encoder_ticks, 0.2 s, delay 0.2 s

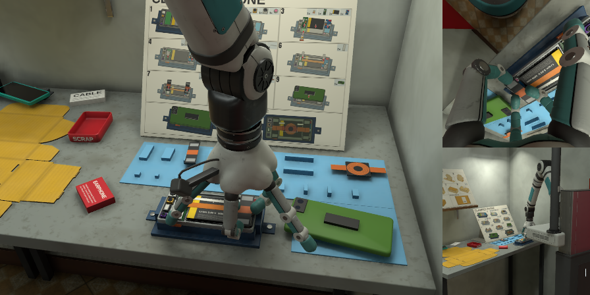R joints 13 31 119 -1 29 -20, 502 -102 32, 1 -1 -100, 99 13 0, 33, tips 0 -23 132, 104 -33 137, 16 18 132, -17 20 132, -107 -35 134. Torso joints 689. Base. Camera 81 -281 485, 74 37 -57, 42 -91 -4
2194,2401,3403,2037,2382,1824,33,0,-23,132,104,-33,137,16,18,132,-17,20,132,-107,-35,134,689,0,0,2048

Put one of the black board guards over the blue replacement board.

2194,2401,3403,2036,2382,1826,46,0,-31,132,113,-37,129,18,26,132,-18,25,132,-113,-36,129,689,0,0,2048
